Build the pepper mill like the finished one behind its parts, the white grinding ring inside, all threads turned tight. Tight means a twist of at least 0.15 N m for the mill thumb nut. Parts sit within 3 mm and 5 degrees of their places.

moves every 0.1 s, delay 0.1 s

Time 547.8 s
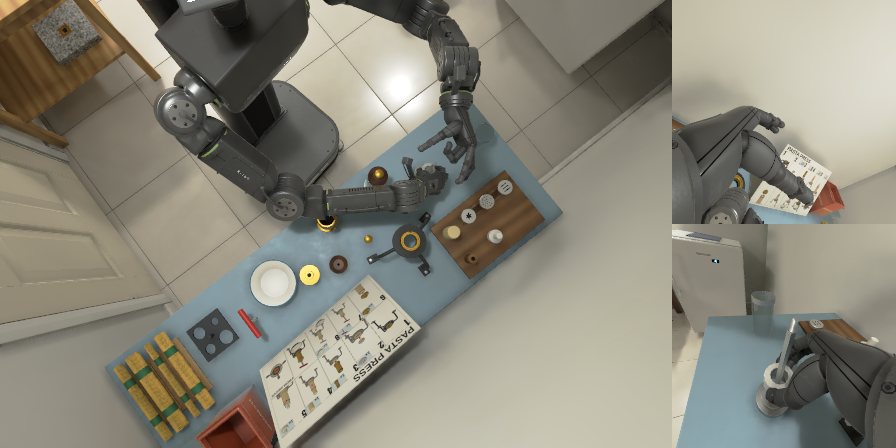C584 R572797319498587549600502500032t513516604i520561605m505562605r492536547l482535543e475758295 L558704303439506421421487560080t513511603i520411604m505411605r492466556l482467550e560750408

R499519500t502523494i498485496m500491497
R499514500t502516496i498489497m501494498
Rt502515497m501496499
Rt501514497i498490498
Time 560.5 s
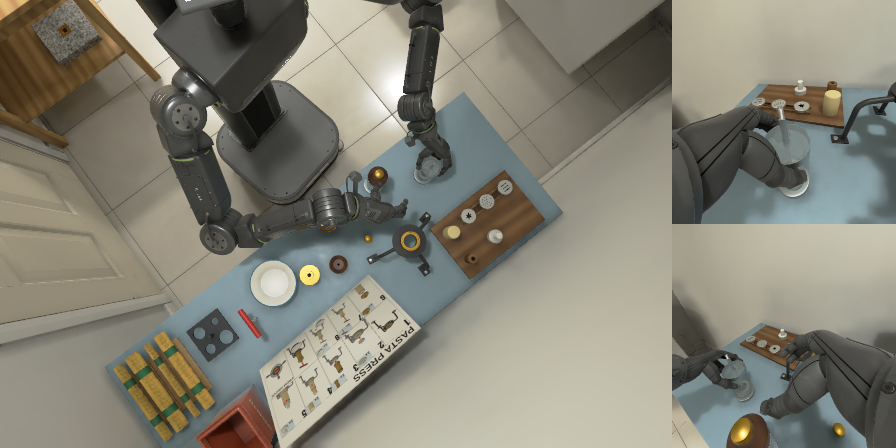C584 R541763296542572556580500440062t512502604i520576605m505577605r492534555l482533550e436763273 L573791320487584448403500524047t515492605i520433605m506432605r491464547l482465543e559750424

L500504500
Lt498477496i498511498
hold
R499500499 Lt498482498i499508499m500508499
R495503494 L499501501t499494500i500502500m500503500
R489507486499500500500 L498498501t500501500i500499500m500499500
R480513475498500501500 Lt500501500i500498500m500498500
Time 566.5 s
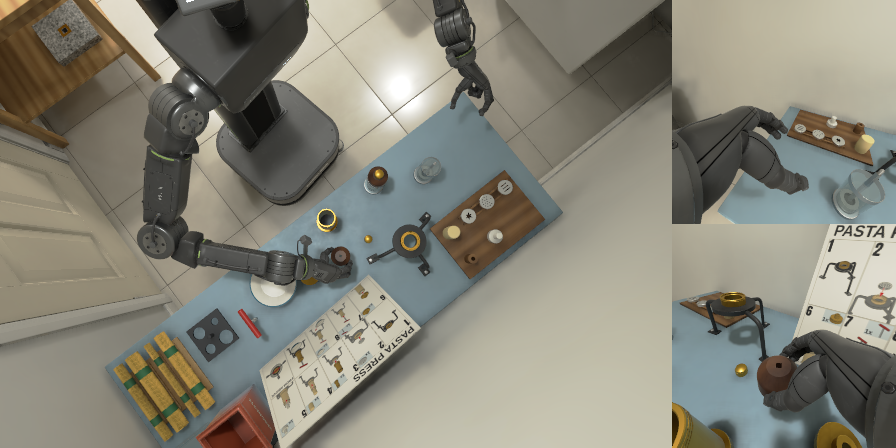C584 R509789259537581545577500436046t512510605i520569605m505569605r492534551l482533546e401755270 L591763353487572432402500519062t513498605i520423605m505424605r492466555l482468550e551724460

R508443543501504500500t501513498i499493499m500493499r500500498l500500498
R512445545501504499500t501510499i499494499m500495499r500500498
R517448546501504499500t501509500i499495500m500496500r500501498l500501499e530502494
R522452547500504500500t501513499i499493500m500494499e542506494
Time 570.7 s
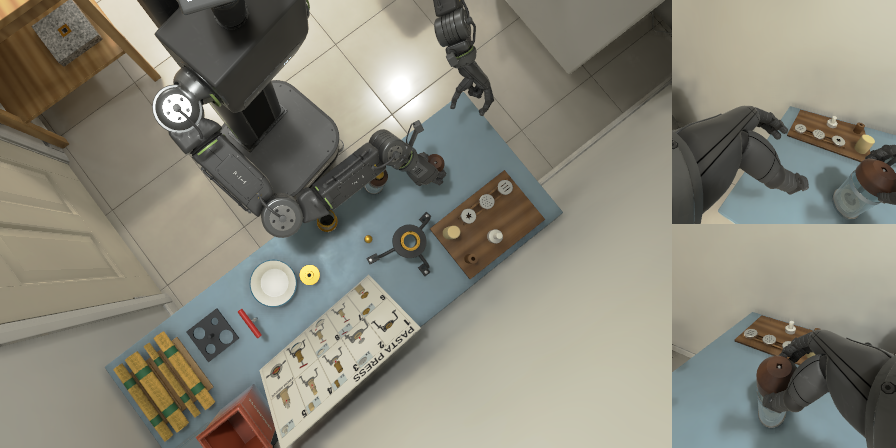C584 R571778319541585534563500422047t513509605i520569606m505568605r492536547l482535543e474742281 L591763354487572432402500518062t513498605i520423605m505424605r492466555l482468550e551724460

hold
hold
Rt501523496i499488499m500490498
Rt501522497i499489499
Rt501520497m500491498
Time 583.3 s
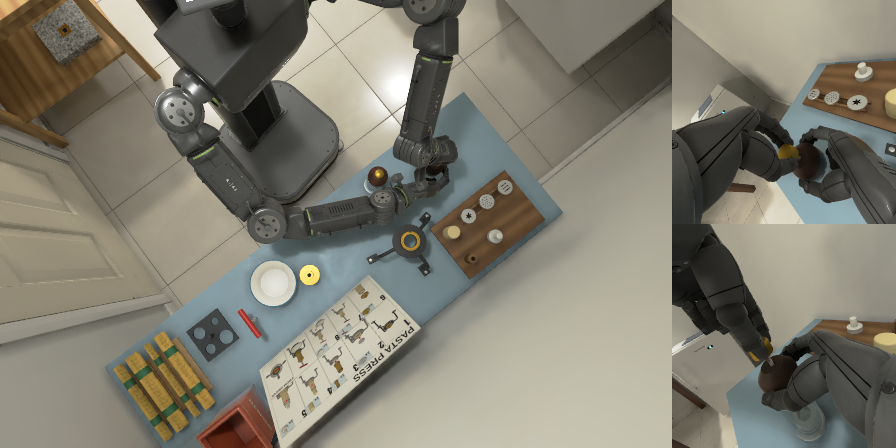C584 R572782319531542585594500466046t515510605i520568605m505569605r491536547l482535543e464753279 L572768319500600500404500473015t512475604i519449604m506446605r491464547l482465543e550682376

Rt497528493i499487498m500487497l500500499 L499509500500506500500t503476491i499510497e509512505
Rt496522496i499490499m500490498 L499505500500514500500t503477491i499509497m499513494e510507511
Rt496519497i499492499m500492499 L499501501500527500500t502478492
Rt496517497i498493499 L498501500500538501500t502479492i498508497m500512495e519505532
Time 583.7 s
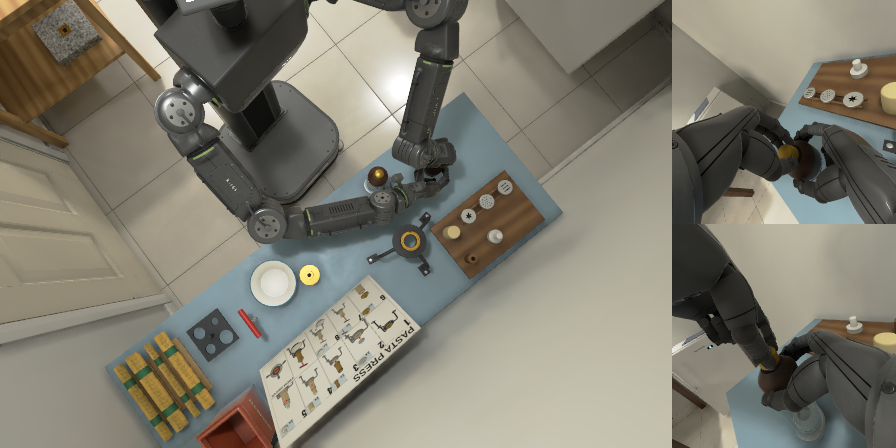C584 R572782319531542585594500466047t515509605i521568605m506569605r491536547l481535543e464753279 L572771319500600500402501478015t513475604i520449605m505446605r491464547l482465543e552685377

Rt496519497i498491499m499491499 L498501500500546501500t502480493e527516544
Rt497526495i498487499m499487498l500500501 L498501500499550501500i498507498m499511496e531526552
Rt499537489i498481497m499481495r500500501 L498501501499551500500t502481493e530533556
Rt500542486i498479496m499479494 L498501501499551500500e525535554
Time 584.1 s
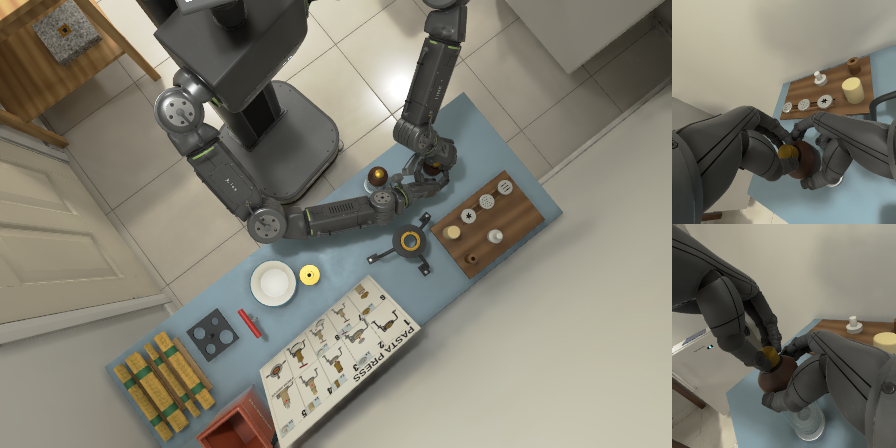C584 R572782319531542585594500466047t514509604i521569605m506569605r491536547l481535542e464753279 L572771319500600501402499522015t513475604i519449605m505446605r491464547l482465543e559688388

Rt500543485m499479494 L498501501499551500500
Rt500542486r500501499 L499501501499552500500t501479492i499509497m501512495
Rt499539488i498482497m500481495 L498501501499552500500e508518535
Rt498533491i498485497m500484496l501500499 L498501502500552500500t501478492i499510497m500513495
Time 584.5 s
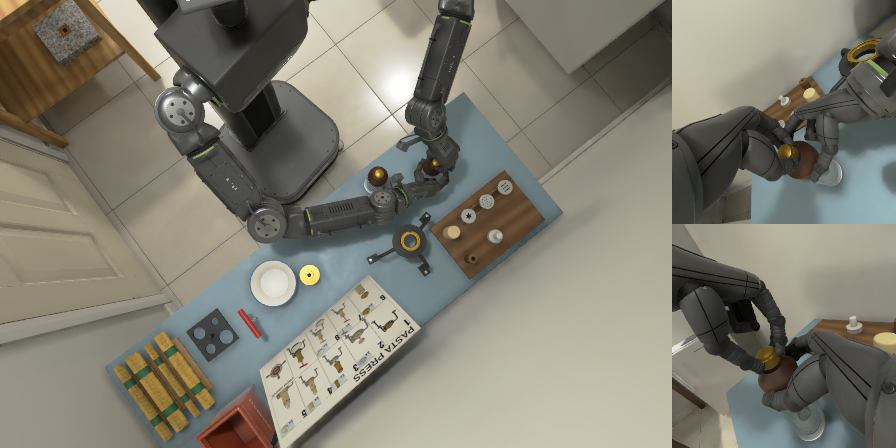C584 R572782319531542585594500466046t514510604i521568605m505569605r492536547l481535543e464753279 L571771319500600501428499570015t513475604i519448605m505446605r491464547l482465543e565696404

Rt497527494i498488498m500488497 L499501502499552500500
Rt496522496i498491499m499490498 L499501501499551500500
R499502500t496519497i499493499m500492499 L500501501498551500500t502480493i498508497m500513495
Rt496517497m500493499 L500501501498551500500
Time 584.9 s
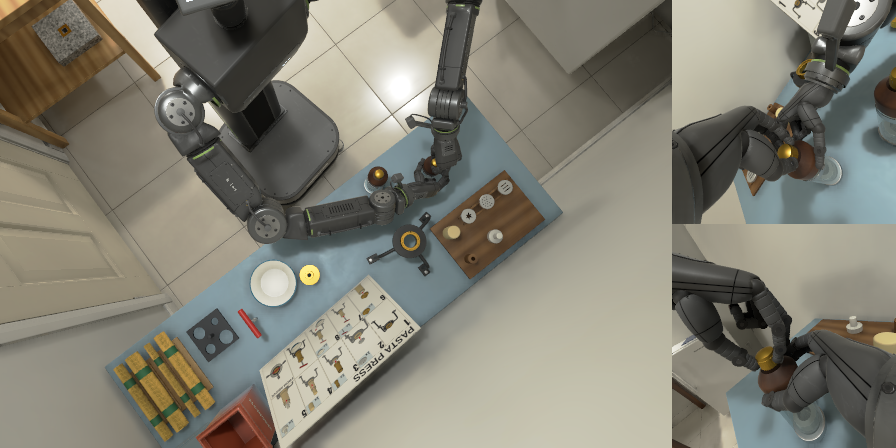C584 R572782319531542585594500466047t514509604i521568605m506569605r492537547l482535542e464753279 L571771319500600502477498597015t512475604i520449605m505446605r491464547l482465543e566700411

Rt496520497i499491499m500491499 L500501501499552501500t502481493i498507497m500511495
Rt497529494i498487498m499486497l500500501 L499501501499552501500t501482494m500511496
Rt499539488i497481497m499481495 L499501501499552502500t501481493
Rt500543486i497479496m499479494 L499500501498552502500t501477491i499510497m499512495e498522470
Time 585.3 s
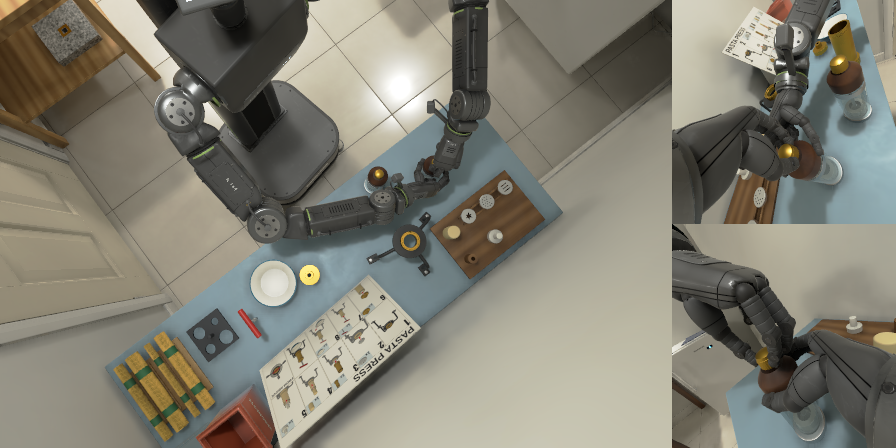C584 R572782319531542585594500466047t514509604i521568605m506569605r492537547l482535542e464753279 L572771320501600502531498595015t514475604i519448605m506446605r491464547l482465543e568710411

L499500501499552502500t501476490m499513494
Rt500541486i498480496 L499500501499550501500t501475490i498511496e495508458
Rt499538489i498482497m499482496 L499500501499537501500t501476490
Rt498533492i498485498m499485497
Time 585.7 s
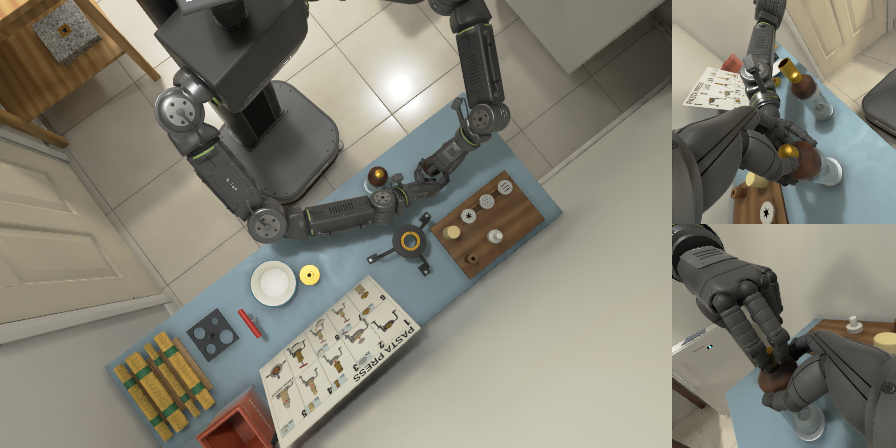C584 R572782319531542585594500466046t514509605i521568605m506569605r492537547l482535543e464753279 L572771320501600500576499565015t514475604i520449605m505446605r491464547l482465543e567715401

Rt497528494i498488499m499488498l500500499 Lt500477491i499510497m499512495
Rt496523496i499490499m500490498
Rt496519497i499492499m500492499
Rt496518497i499493499 Lt500479492i499508497
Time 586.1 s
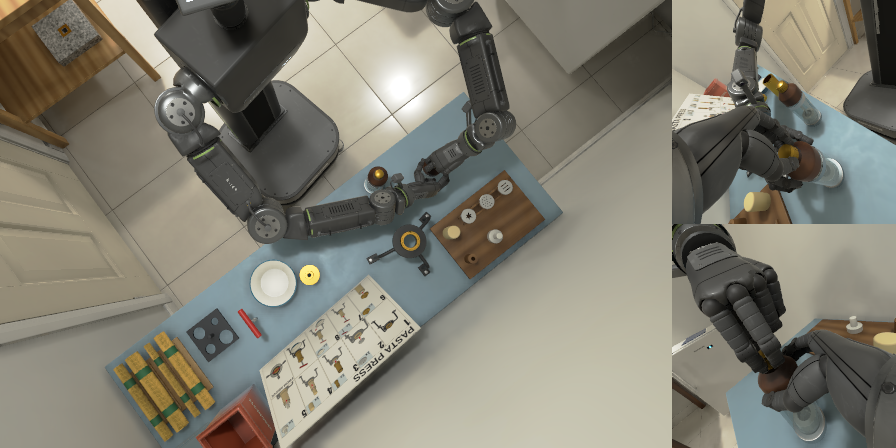C584 R572782319531542585594500466047t514509605i521568605m506569605r492537547l481535542e464753279 L572771320500600500587500550015t513475604i520449605m504446605r491464547l482465543e566716397

Rt497524496i498490499m499489498 Lt500484495i499506498m500509497
Rt498532492i498486498m499485497l501500501 L499501499500499500500t500495498i499502499m500503499
Rt500540488i498481497m499481495 L499501498500495500500t500501500i500499500m500499500
Rt500542486i498480496m499480494 L499501498500485500500t500501500i500499500
L500500499500473500500t500501500i500498500m500498500
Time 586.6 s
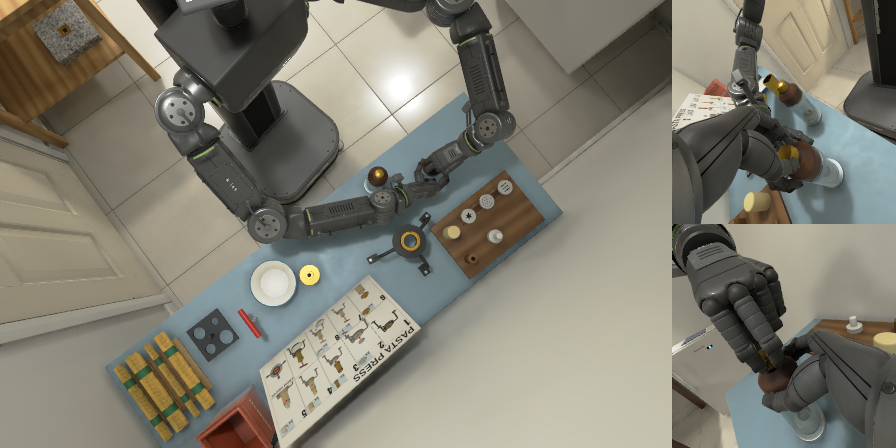C584 R572782319531542585594500466046t514509604i521568605m506569605r492537547l482535543e464753279 L572771320500600500586500551017t513477604i520448605m504446605r491464547l482465543e566716397

Rt499539488i497482497m499481495 L500500499500457500500t500501500i500497500m500497500e505490531
Rt499535490i497484497m499484496 L500499499500445500500t500504500i500493500m500495500r500501501l500500501
Rt498529493i498487498m499486497 L499499499500437500500i500493500m501495500
Rt497523496i499490499m500490499 L499499499499435500500t500502500m501498500r500500504l501502504e497458522
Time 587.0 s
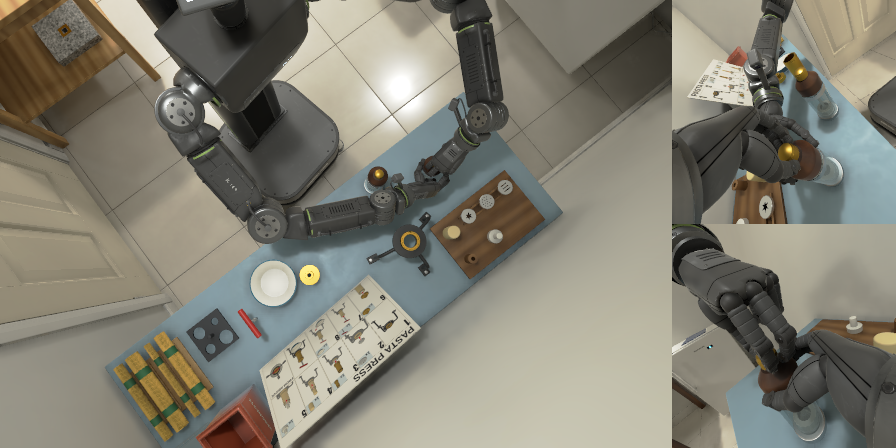C584 R572782319531542585594500466046t514509605i521568605m506569605r492537547l482535543e464753279 L572772319501600501560499580023t513479604i520444605m504442605r491464547l482465543e567713405

Rt496519497i499492499m500491499 L498498499498438500500i500498500r500501504l500501503
Rt496518497i499493499m500492499 L497498500498443501500r500501506l501501505e492456498
L496498500498445501500i500501500e496481498
Rt497525496i498489499m499488498 L498498500498441501500r500500504l501501502e501505496
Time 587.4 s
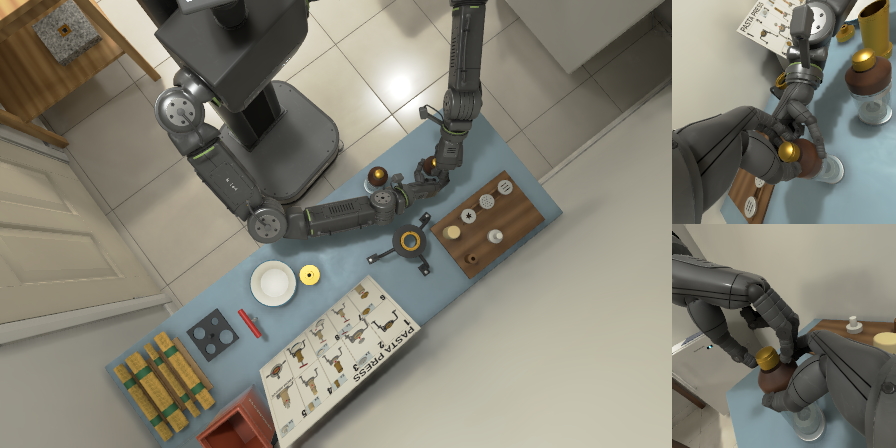C584 R572782319531542585594500466047t514509604i521568605m506569605r492537547l482535543e464753279 L572772319501600502496498600029t513481604i520439605m505440605r491466552l482467547e566699410

R499502501t499535490i498483497m499482495r500499501 L501498498498435499500r500500502l500500501
Rt500542486i498479496m499479494 L503497497497430498500l500500501
Rt501543485m499478494 L503497497498428497500e495501457
Rm499479494r500500499 L502497498498428497500e488488446
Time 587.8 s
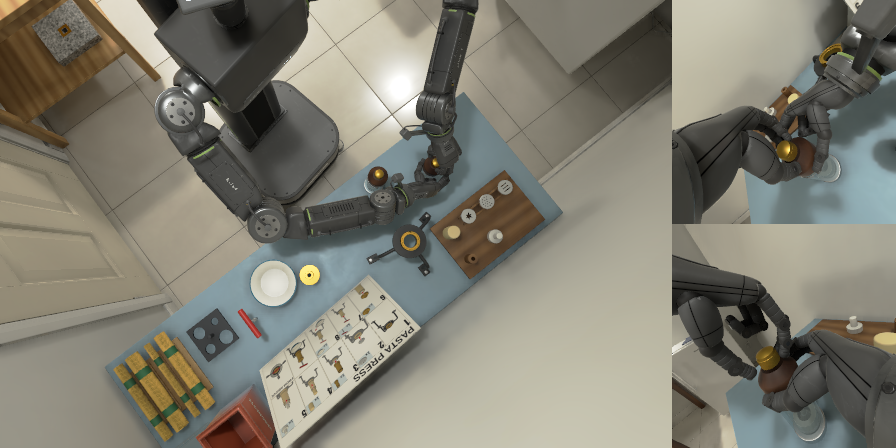C584 R572782319531542585594500466046t514509604i521568605m506569605r492536547l482535543e464753279 L572772320498600502436497577028t513481604i520440605m505440605r491466555l482467549e566701407

Rt500540487i497481497m499480495 L501498499499433497500e480476439
Rt499535490i497483497m499483496 L500498500500452498500
Rt498528493i498487498m500487497 L500497500500472498500
Rt497522496i499490499m500490498l500500499 L500498501
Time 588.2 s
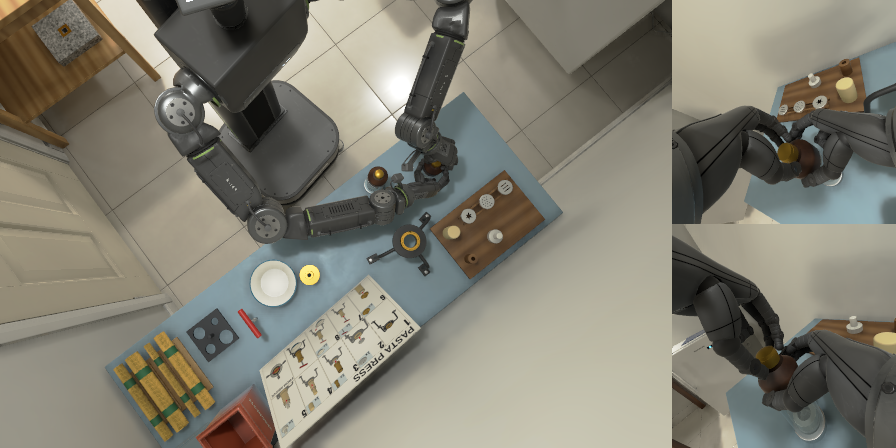C584 R572782319531542585594500466046t514510605i521568605m506569605r492536547l482535543e464753279 L572772319499600500401499517028t513481604i520440605m505440605r491466555l482467550e562696391

R499503501t497518497i499492499m500492499
Rt496516498i499493499m499493499
Rt497517498m499491499
Rt498525495i498488499m499487498r500500501l500500501 Lt500498500i500502500m500502500
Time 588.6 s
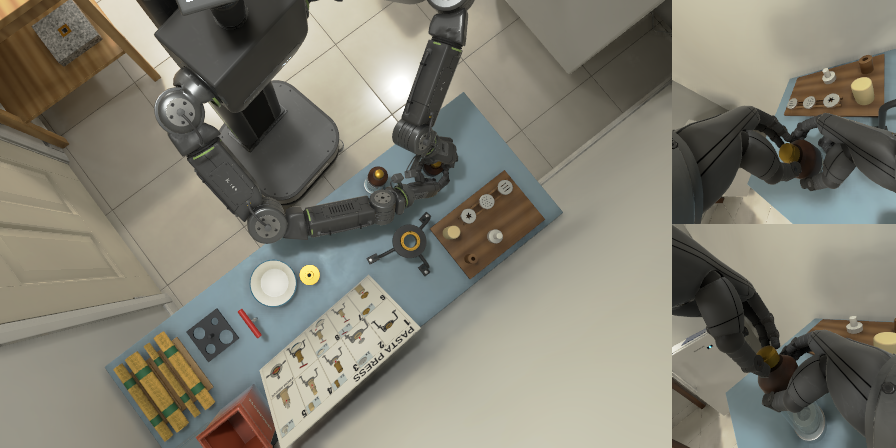C584 R572782319531542585594500466047t514509604i521568605m506569605r492536547l482535542e464753279 L572772319500600500400500506028t513481604i520440605m505440605r491466555l482467550e561695388

Rt500537489i498483497m499482495 L500500500500501500500t500496500i500504500m500504500
Rt501543486i497479496m499479494 L500500500500502500500
Rt501543485m499478494 L500500500500504500500t500496500i500504500m500504500
Rt501541486m499479494 L500500500500506500500i500504500m500504500e500497502
Rt500538488i498481496m499481495r500501499 L500500500500512500500t500496500i500501500m500501500
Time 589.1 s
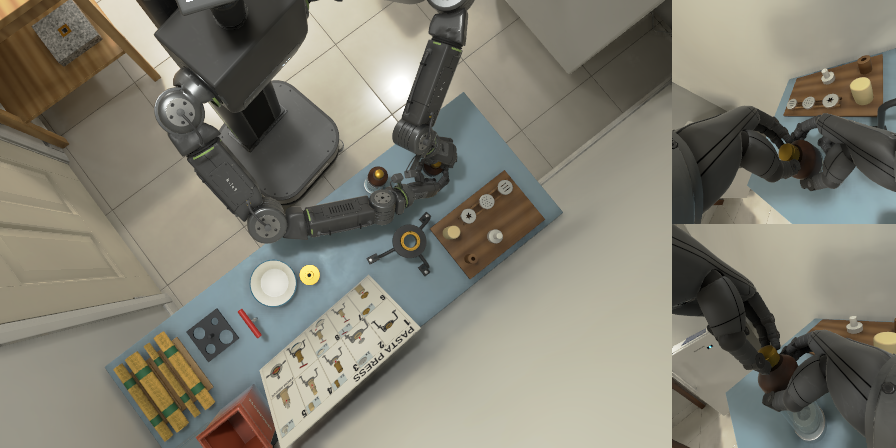C584 R572782319531542585594500466046t514510604i521568605m506569605r492536547l481535543e464753279 L572772319500600500400500508021t513478604i520444605m505444605r491466555l482467550e561695389

Rt499532492i498484498m499484497l500500499 L499500500500521500500t501488497i499504499m500504498r500500498l500500498
Rt498526494i498487498m500487497 L499500501500535500500t502480493i499507497m500508496l501500498
Rt498521496i498490499m500490498 L499500501500549500500t501480493i499507497r500500497e513511542
Rt497517497i498492499m500491498 L499500501500560500500t500480493i499509497m500511496l501499498
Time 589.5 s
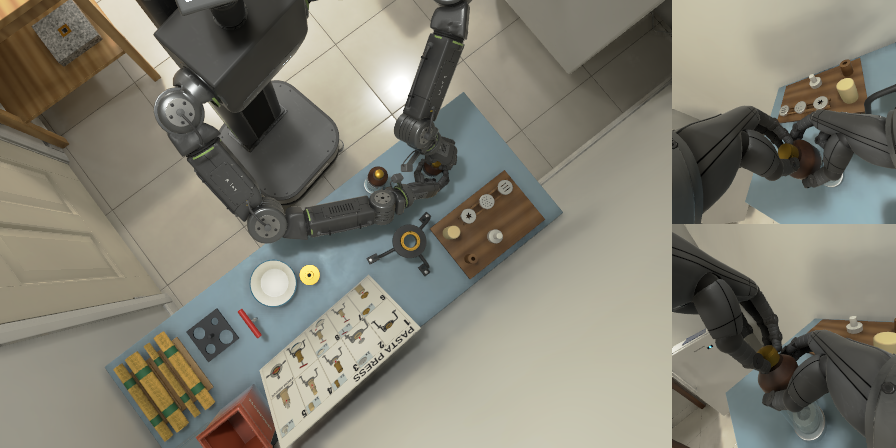C584 R572782319531542585594500466046t514510605i521568605m506569605r492537547l481535543e464753279 L572772319500600500404500527016t514476604i519447605m505446604r491466554l482467548e562694393

Rt497516498m499492499 L499499501500566500500r500500498e512519549
Rt498521497i498490499m499489498 L499499501499566500500r500500498l500500498
Rt499530493i498485498m499485497 L499500501499564500500r500500498l500500498
Rt500539488i498481497m499480495 L500499501498561500500r500500498
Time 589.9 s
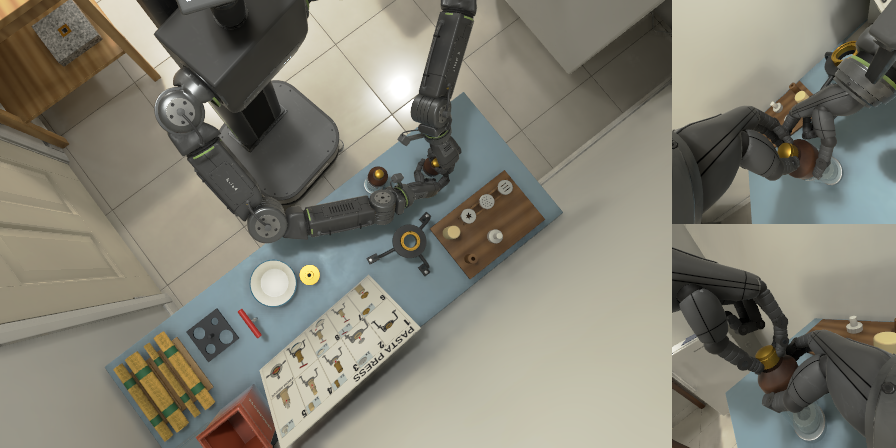C584 R572782319531542585594500466047t514509604i520568605m506569605r492537547l481535542e464753279 L572772319499600502441498581015t514475604i520447604m505446605r492466552l482466546e566698407

Rt501543485i498479496m499479494 L501499500498558500500
Ri498480496 L501499499497557500500r500499498l500500498
Rt501540487i498481496m499480495 L500499499498561501500e505540492
Rt500536490i498483497m499483496 L500499500498566502500
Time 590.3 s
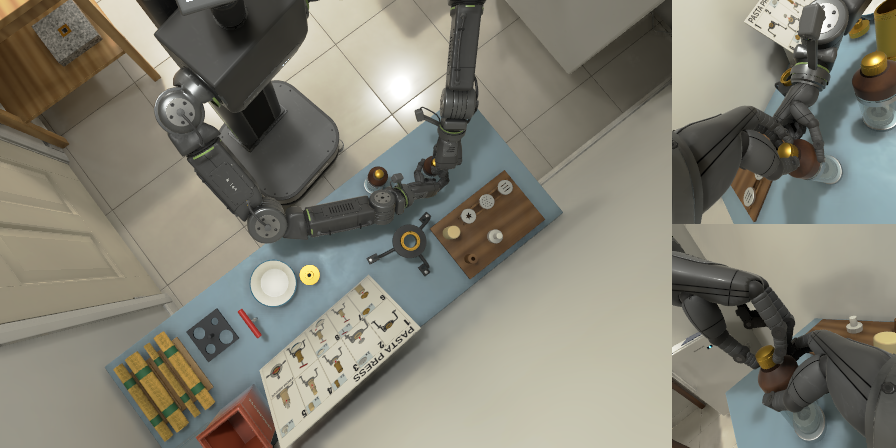C584 R572782319531542585594500466046t514510604i521568605m506569605r492537547l481535542e464753279 L572772319501600503501497600015t515475604i520447604m505446605r492466550l482466545e567703412

Rt499529493i498486498m499486497 L499499500498570502500t498481493r500499498l500499499
Rt498523495i498489498m500489498 L498499500497567503500e496528456
Rt497518497i498492499m500491499 L497499500497549503500
Rt497515498i499493499m500492499
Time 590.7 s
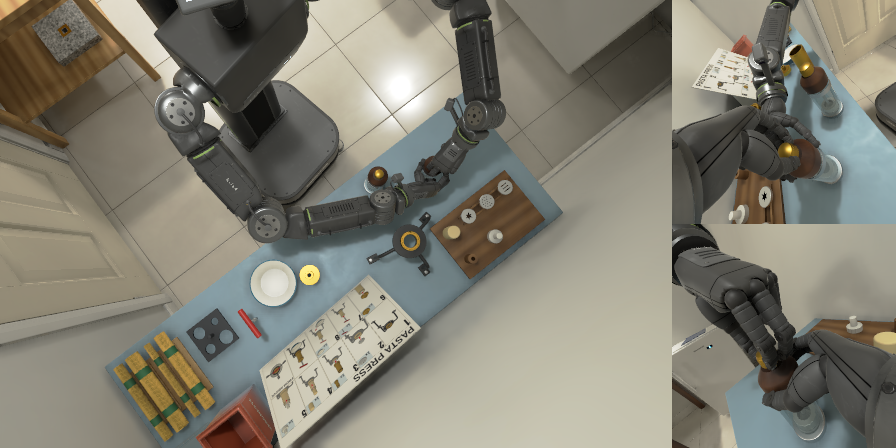C584 R572782319531542585594500466046t514510604i521568605m506569605r492537547l481535542e464753279 L572772320502600502566497575015t515475604i520447604m505446605r492465547l482465543e567715404

Rt497518498i499492500m499491499 L498499500499513501500
Rt498526495i499488499m499487498 L498499500
Rt500535491i498484498m499483496
Rt501542486i498480496m499479494
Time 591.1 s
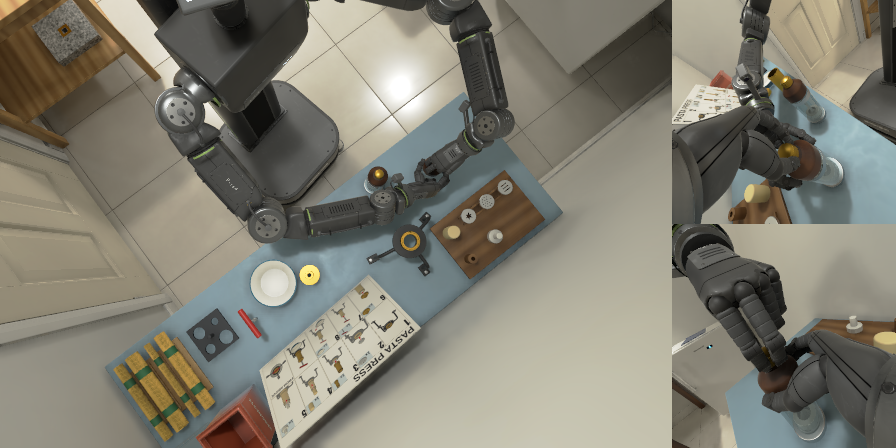C584 R572782319531542585594500466047t514509604i521568606m506569605r492537547l481535542e464753279 L572772320500600500582500557015t514475604i520448604m505446605r492465547l482465543e567717399

Ri498480496
Rt501540487 Lt498486496i499505499m500507498
Rt500537488i497482496m499481495 L499499499500498500500t499496499i500501500m500502499
Rt499532491i498485497m499484496 L499499499500494500500t500501500i500499500m500499500
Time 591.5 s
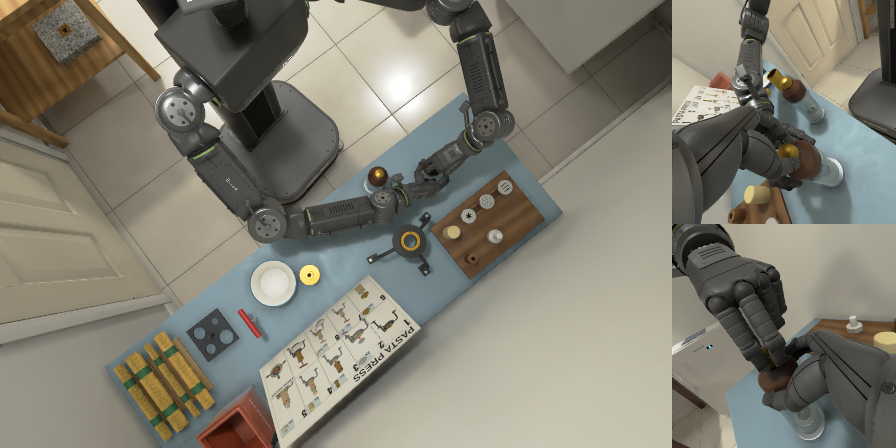C584 R572782319531542585594500466046t514510605i521568606m506569605r492537547l481535542e464753279 L572772320500600500583500556016t514476604i520448605m506446605r492465547l482465543e567717398

Rt499526494i498488498m500487497 L499500500500484500500t500501500i500499500
Rt498522496i499490499m500490498e501503502 L499500500500472500500t500501500i500498500m500498500e503492522
Rt498519497i499491499m500491499 L499500500500457500500t500501500i500497500m500497500
Rt498518497i499492499 L499500500500446500500t500503500i500496500m500496500
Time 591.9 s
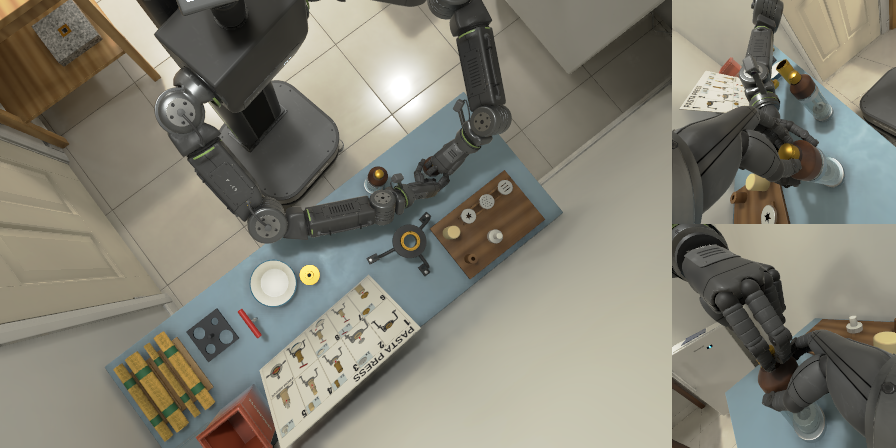C584 R572782319531542585594500466047t514509604i521568605m506570605r492537547l481535542e464753279 L572772319500600500570500571021t514479605i520446605m506444605r492465547l482465543e567716402

Rt498519497m499490498 L499499500500439500500e500469527
Rt499527495i498487498m499486497 L498498500499437500500r500500501l500500501
Rt500535491i498483497m499482496 L497498500498440501500t499501500i500499500r500500503l500500502e494457505
Rt501539488i498481496m499480495 L497498500497443501500i500499500m500499500r500501503l501502503e496475501
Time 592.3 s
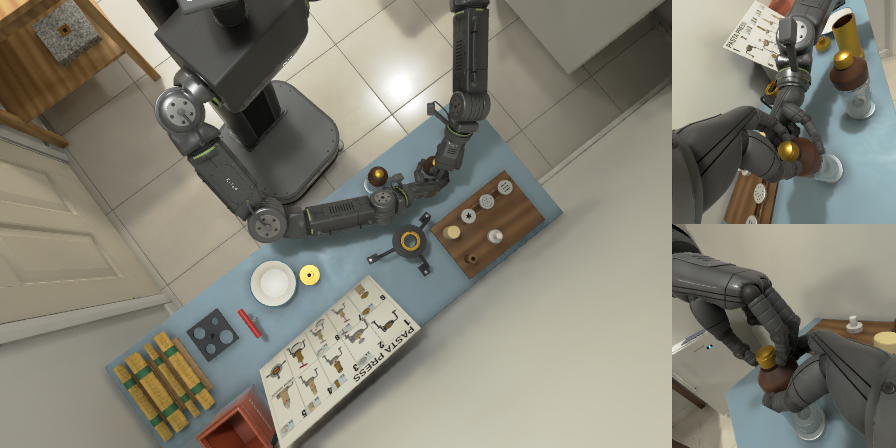C584 R572782319531542585594500466046t514509604i521568605m506569605r492537547l481535542e464753279 L573772319502600503513497599027t514481604i520442605m506441605r492465548l481465543e567707411

L497498499498444501500i500498500r500501505l501502504
L499498498498440500500t499500500l500501502
Rt500536489i497482497m499481495 L501497498498436499500r500500503l500500502
Rt500533492i497484498m499484497 L501497498498433498500
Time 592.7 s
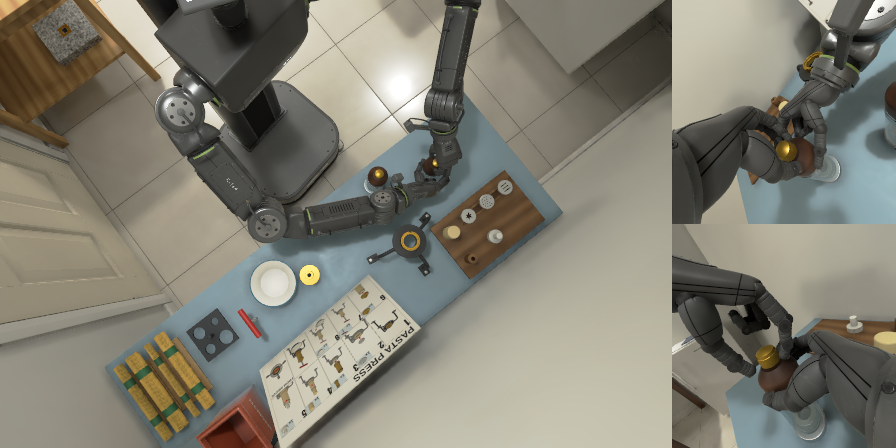C584 R572782319531542585594500466046t514510604i521568605m506569605r492537547l481535542e464753279 L572772320499600503453497588028t513481604i520440605m506440605r492466553l482467547e566700410

Rt499528493i498487498m499486497 L501497498498432498500r500500502l501501502e493497454
Rt499524495i499488498m500488498 L501498498499432498500l500500501e486486443
Rt498521496i499490499m500489498 L501498499500443498500l500500501e483481446
Rt498520497 L500498500500462497500l500500501
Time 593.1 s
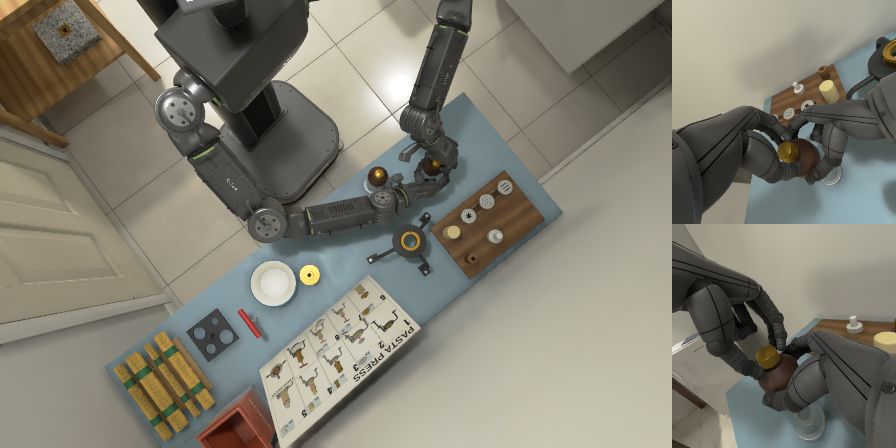C584 R572782319531542585594500466046t514510604i521568605m506570605r492537547l481535542e464753279 L572772319498600500406498535029t513481604i520440605m506440605r492466555l482467548e565699399

hold
Rt499525496i498488499m499487498 Lr500501501l500500501
Rt500531493i498486498m499485497
Rt501536490i498483497m499482496
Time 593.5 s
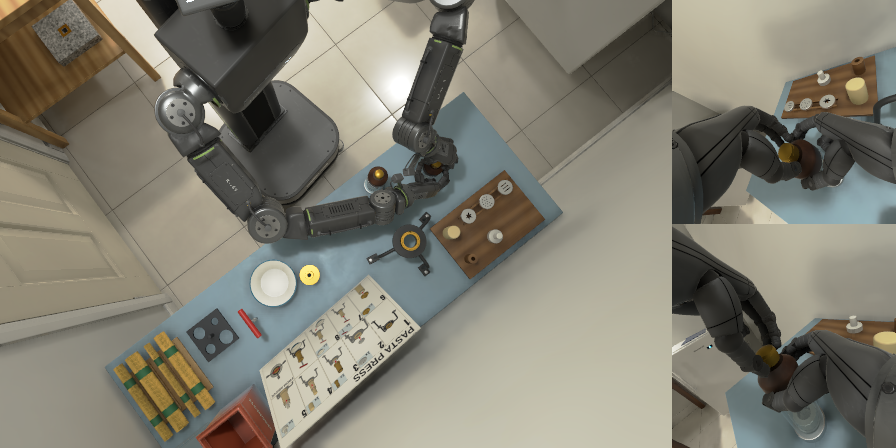C584 R572782319531542585594500466047t514509605i521568605m506569605r492537547l481535542e464753279 L572772319500600500401500512029t513481604i520440605m506440605r492466555l482468550e562695390

Rt501539488i498481496m499480495
Lt500495500i500503500m500505500
Rt501537488 L500499501500501501500
Rt500534490i498483497m499482496 L500499501500503501500t500495500m500505500
Rt500530493i498485498m499485497 L500499500500505500500t500496500i500503501m500504500
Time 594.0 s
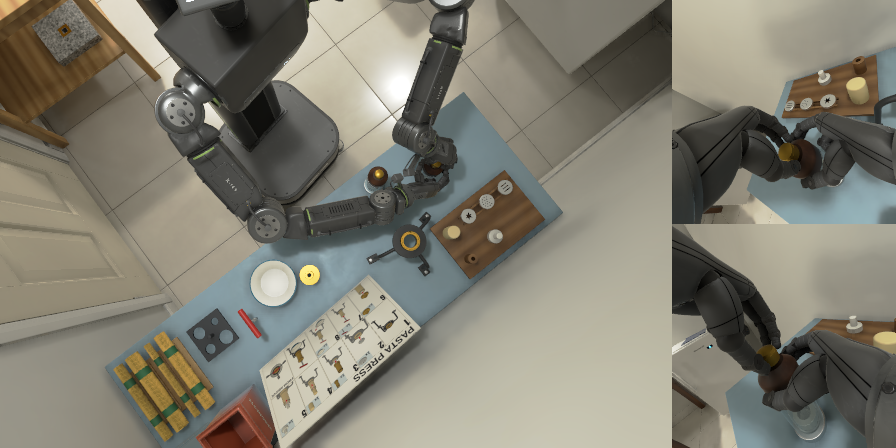C584 R572782319531542585594500466046t514510605i521568605m506569605r492537547l481535542e464753279 L572772319500600500401500511023t513478605i520442605m506443605r492467556l482467550e562695390

Rt499526494i498487498m500487497 L500500500500509500500t500501500i500503501
Rt499523496i498489499m500489498 L500500500500515500500i500504500m499500500e502498509
Rt499521497i498490499m500490499 L500500500500526500500t500491498m500503499r500500499
Rt498520497i499491499m499489498 L499500500500541500500t501481495i499505498m500507497r500500497l501499498e510507533
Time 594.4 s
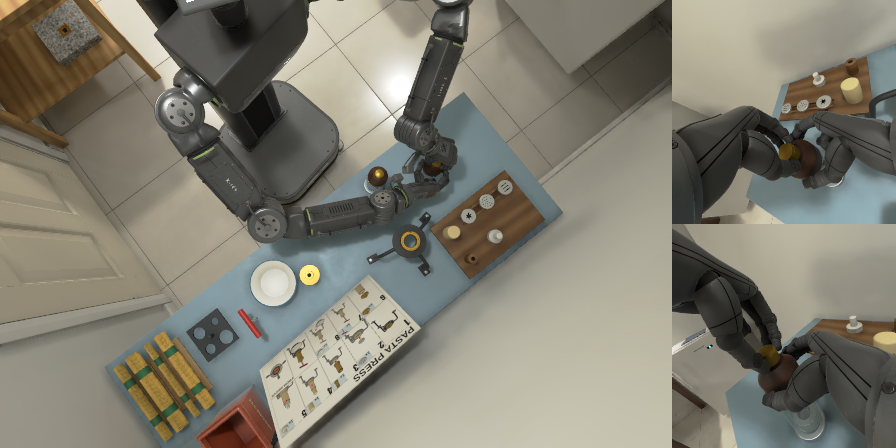C584 R572782319531542585594500466046t514510604i521568605m506570605r492537547l481535542e464753279 L572772319500600500402500520020t513479605i520446606m505445605r492467556l482467550e562695392

Rt499522496i499490499m499488498 L499499501500554500500t502475492i499508497m500511496
R499502501t499528494i498486498m499485497 L499499501500563500500t501477492e511515547
Rt501536489i498482496m499481495 L499499501499566500500i499509497m499512495r500500498l500500498e508515541
Rt501540487i498480496m499479494 L499499501499564500500r500500498
